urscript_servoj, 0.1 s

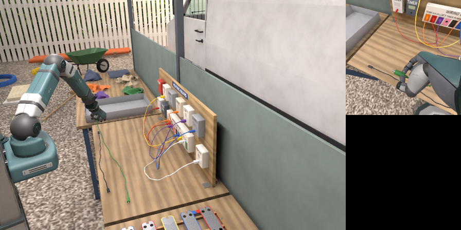R joints -45 48 95 9 75, 486 472 204, -24 58 -78, 87 -22 -43, 2, tips 17 34 106, 18 57 108, 6 45 62. Torso joints 768. Base. Camera 16 -1228 964, 49 78 -40, 84 -54 -4
servoj([-0.7785, 0.8382, 1.6626, 0.1506, 1.3083])
rq_move(251)
set_thumb([0.017, 0.034, 0.106])
set_index([0.018, 0.057, 0.108])
set_middle([0.006, 0.045, 0.062])
set_torso([0.768])
set_base([0.000, 0.000, 0.0000])

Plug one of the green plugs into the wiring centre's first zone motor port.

servoj([-0.7302, 0.7576, 1.7780, 0.1703, 1.4206])
rq_move(255)
set_thumb([0.019, 0.045, 0.100])
set_index([0.020, 0.045, 0.100])
set_base([0.000, 0.000, 0.0005])
